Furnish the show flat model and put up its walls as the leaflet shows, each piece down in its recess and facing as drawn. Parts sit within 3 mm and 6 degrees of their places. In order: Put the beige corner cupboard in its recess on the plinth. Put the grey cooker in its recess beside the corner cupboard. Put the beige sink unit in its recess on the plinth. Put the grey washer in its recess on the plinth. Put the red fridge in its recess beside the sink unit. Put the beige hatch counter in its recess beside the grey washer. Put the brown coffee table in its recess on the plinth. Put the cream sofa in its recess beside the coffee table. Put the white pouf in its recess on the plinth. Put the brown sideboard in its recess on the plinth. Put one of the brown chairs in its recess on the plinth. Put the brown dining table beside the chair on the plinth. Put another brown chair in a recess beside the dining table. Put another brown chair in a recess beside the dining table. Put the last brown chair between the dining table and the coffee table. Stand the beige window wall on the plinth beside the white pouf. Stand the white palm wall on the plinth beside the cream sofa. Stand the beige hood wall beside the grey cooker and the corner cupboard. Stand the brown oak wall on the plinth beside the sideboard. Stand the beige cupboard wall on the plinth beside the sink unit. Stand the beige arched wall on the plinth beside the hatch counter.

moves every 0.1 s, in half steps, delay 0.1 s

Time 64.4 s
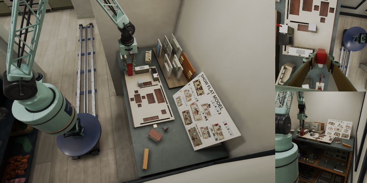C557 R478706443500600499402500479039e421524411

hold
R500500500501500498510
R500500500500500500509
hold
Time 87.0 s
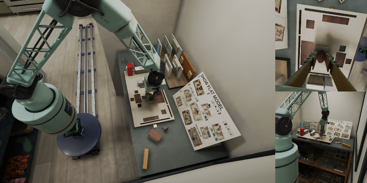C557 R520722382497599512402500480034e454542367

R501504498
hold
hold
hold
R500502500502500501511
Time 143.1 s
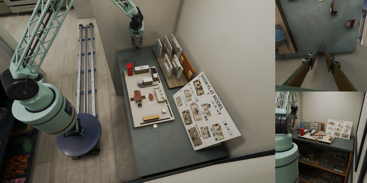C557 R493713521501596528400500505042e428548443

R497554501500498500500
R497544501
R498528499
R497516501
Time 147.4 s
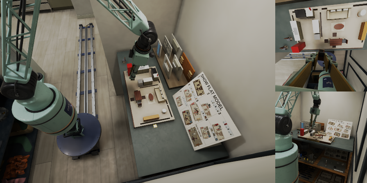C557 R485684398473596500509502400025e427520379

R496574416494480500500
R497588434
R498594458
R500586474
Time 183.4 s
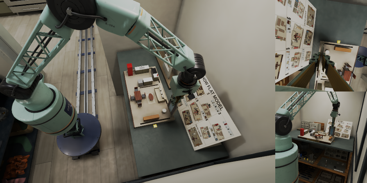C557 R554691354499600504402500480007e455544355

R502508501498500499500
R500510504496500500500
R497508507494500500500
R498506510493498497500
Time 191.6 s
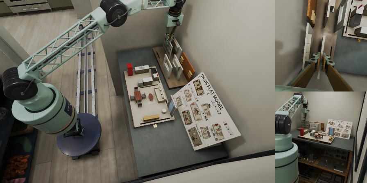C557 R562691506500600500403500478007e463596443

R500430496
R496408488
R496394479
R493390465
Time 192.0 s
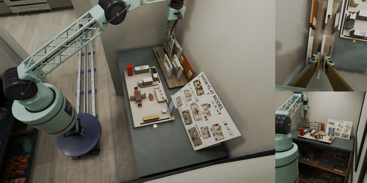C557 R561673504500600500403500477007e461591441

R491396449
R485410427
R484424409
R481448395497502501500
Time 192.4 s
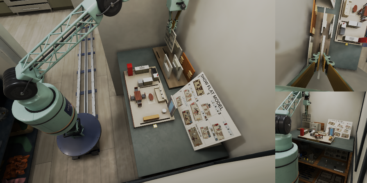C557 R560656492500600500403500477007e458578434

R480468386
R479486383
R480494381
R479498383
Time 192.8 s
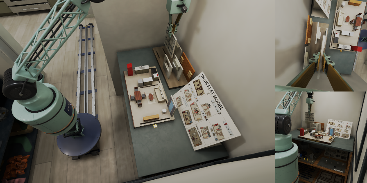C557 R555651466501600500402501478007e449551416

R478498382
R478498380495502502500
R478498382
R480502381
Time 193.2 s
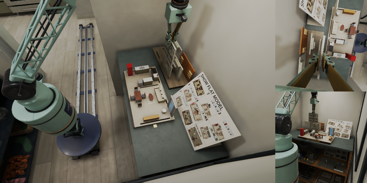C557 R551651442501600499402500479007e443538402

R480506381
R483518385
R484530387496500500500
R488548393
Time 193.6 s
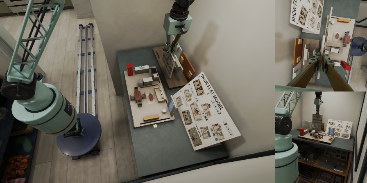C557 R547654421500600499402500479007e440532392

R489564402
R494580415
R498588426
R501592440
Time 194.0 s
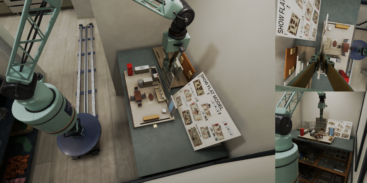C557 R546670400500600498402500479007e442532382

R502588453497502501500
R502570468
R502554479
R501536487
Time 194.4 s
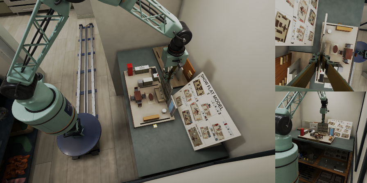C557 R546686392499600497402499480007e448537379

R500522494
R500514496
R499510497
hold
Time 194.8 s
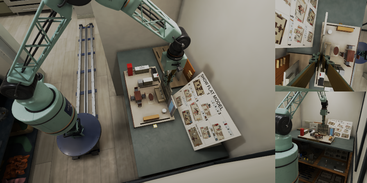C557 R546690391500600497402499480007e450539379

hold
hold
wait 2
R502500501
R501500503
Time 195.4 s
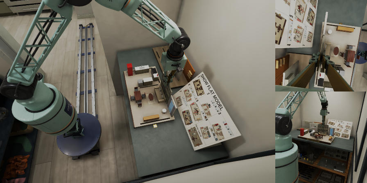C557 R546690391500600497402499480007e450539379

R501504503
R499506502
R499508502
R498504504
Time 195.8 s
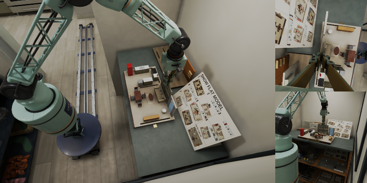C557 R546691392500600497402499480007e450539379

R498502504
R498500506
R500502504
R501504503
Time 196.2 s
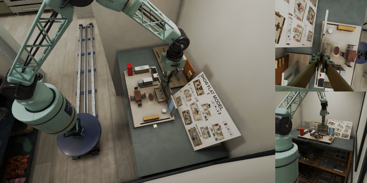C557 R546692393500600497402499480007e450540380

R500508500
R500508496502500501500
R500508494504500502500
R501508492506500502500
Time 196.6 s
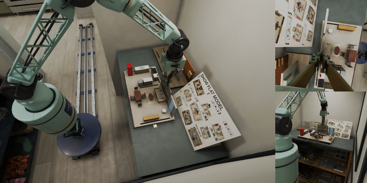C557 R546693392500600497402499479007e451540379

R502510494
R502510496
R501510498
R499510497
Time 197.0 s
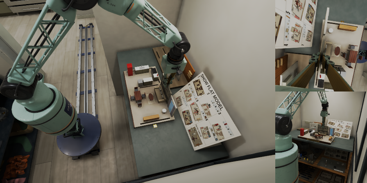C557 R546695391499600500402499479007e453542378

R498508499
R500506500
R500502500500500500500
hold
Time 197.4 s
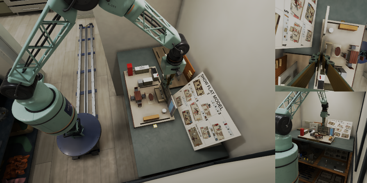C557 R546697391499600500402499479007e453542378

hold
R500500500500500500510
hold
hold
hold
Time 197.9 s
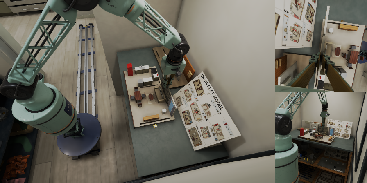C557 R546697391499600500402499479015e453542378

hold
hold
hold
hold
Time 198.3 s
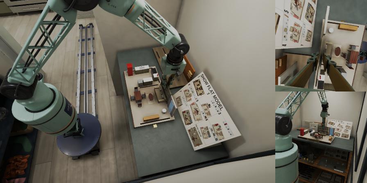C557 R546697391499600500402499479017e453542378

R500484500
R499464502
R499438508
R498426521500500500523
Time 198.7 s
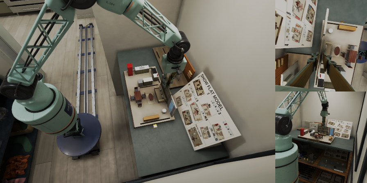C557 R546692391499600500402499479017e452541378

R493428549
R489444578
R501474602500498500500
R517498609
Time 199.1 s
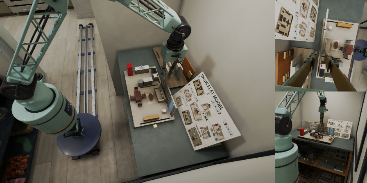C557 R545678403500600500402500479039e445535382

R540514606501498498500
R558512600
R573508591
R581510586503500497500
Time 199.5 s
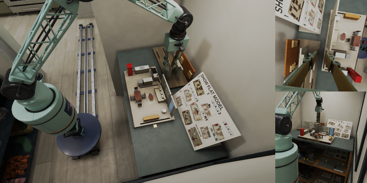C557 R556680426500600499402500478040e453546396

R579512576
R568512565502498494500
R555514551
R540516538
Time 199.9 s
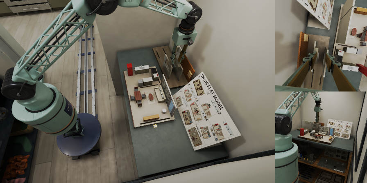C557 R569682440500600499403500477040e462562404

R528514522
R516514513
R508510506503500497500
R504510502
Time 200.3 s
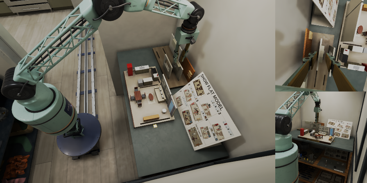C557 R573684444501600499403501477040e465567406

hold
hold
hold
hold
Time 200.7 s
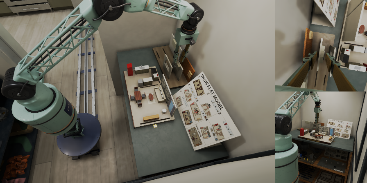C557 R573685443502600500403502477040e465567406

hold
R499522502
R498542504
R498554504
R499544502
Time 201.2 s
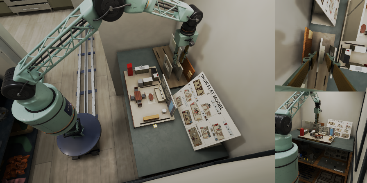C557 R573691444502600500403502477040e466569407

R499528502
R499518502
hold
R500502500
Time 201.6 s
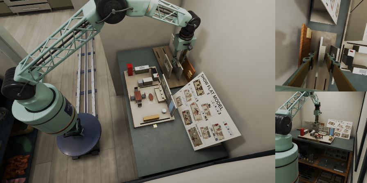C557 R573696444502600500403502477040e467571407

hold
R500500500500500500474
hold
hold
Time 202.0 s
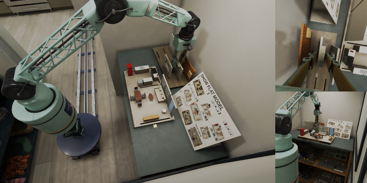C557 R573696444502600501403502477035e467571407

hold
hold
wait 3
R500488500
R500476500
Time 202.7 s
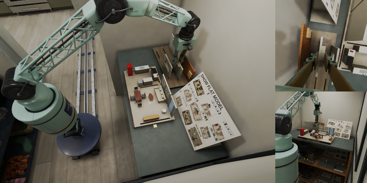C557 R573696444502600500403502477023e467571407

R500464500
R500460500
R500446500
R498428499
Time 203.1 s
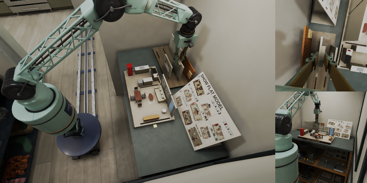C557 R573688444502600501403502477023e465567406

R494406500
R487396499
R476386496
R464388494
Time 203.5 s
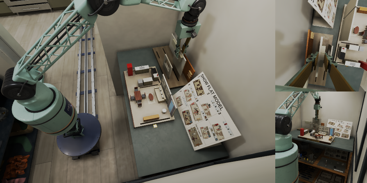C557 R571670444503600501403503477023e461561405

R443400491501502503500
R424418490500502504500
R403452488502502505500
R393488486
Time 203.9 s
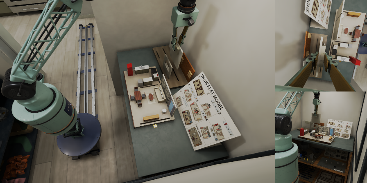C557 R556650442503600502402503479023e445540401

R398534486501500507500
R412568487
R438596492
R457606495500502506500
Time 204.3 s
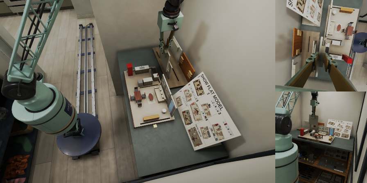C557 R538662439501600503402502479023e436531399

R476606496
R486598498
R492576499
R496556498
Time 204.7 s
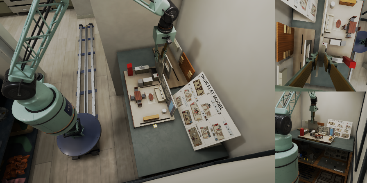C557 R535682439499600503402499480023e441536401

R498536499
R498522499
R498516499
R500510500
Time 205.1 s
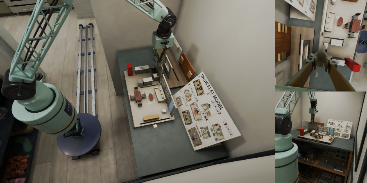C557 R534688439499600503402500480023e443538402

R500504500
R500500500
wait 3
R500500500
R499504502
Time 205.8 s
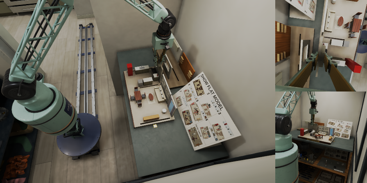C557 R534689439499600503402500480023e443538402

R498506504500498500500
R498508504
R500508500
R502504496
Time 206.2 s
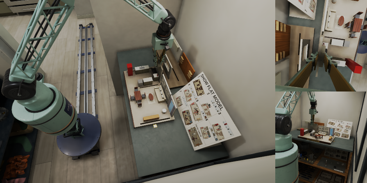C557 R534690439499600503402500479023e444539402

R502502494
R500498494
R500502496
R501504498
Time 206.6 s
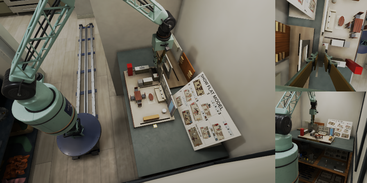C557 R534691438499600503402500479023e444539402

R500508500498500499500
R500510504496500498500
R500508506494500498500
R501506509494500500500
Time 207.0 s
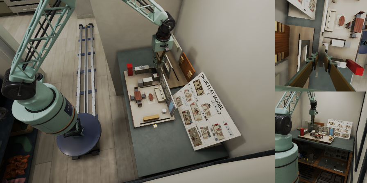C557 R534693439499600502402500479023e445540402

R501508507
R500510504499500502500
R499512502
R500510500
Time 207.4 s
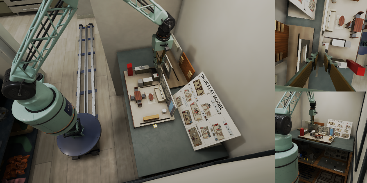C557 R535695440499600499402499479023e446542405

R500508500
R500504500
hold
hold
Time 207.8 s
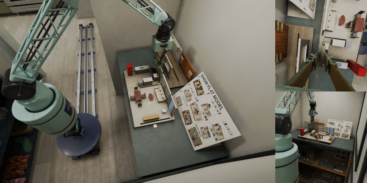C557 R535696440499600499402499479023e446543405

R500502500501500503510
hold
hold
hold
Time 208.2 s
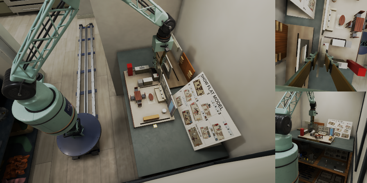C557 R534696440498600499402498479034e447543405

R500500500
hold
hold
R500484500
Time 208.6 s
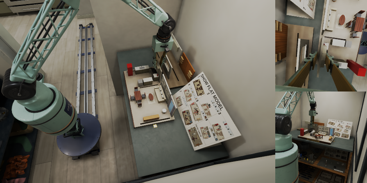C557 R534696440498600500402498479034e447543405

R500464500
R504438500
R513428499
R538432496500500500500
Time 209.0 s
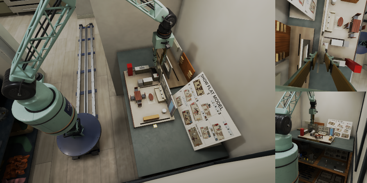C557 R536686440498600500402498479034e443539403

R567448495501500498500
R596478499499500497500
R610500502500500496500
R615512509500498494500
